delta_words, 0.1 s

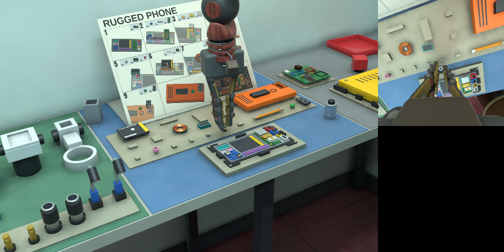R 57 498 925, 1 100 0, 97 -1 24, 11. Camera 545, -3 48 87, 100 6 0

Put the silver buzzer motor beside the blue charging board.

R left 3 up 3 near 42 tipnear 1 tipright 2 close 1
